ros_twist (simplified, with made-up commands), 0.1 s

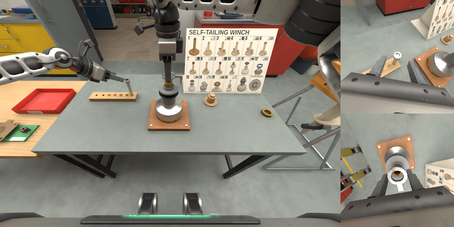R 499 8 243, 0 -1 -100, 100 -1 0, 51. L 599 254 167, 57 -48 -67, -65 -76 0, 58. Base. Head 0 50. Camera 117 0 469, 64 0 -77, 0 -100 0

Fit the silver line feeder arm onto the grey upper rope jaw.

right_twist: {linear: {x: -0.001, y: 0.001, z: -0.035}, angular: {x: 0.00, y: 0.00, z: 0.00}}
right_gripper: {position: 0.041}
left_twist: {linear: {x: 0.000, y: 0.000, z: 0.000}, angular: {x: 0.00, y: 0.00, z: 0.00}}
left_gripper: {position: 0.058}
cmd_vel: {linear: {x: 0.000, y: 0.000}, angular: {z: 0.00}}
head: {pan: 0.00, tilt: 0.00}
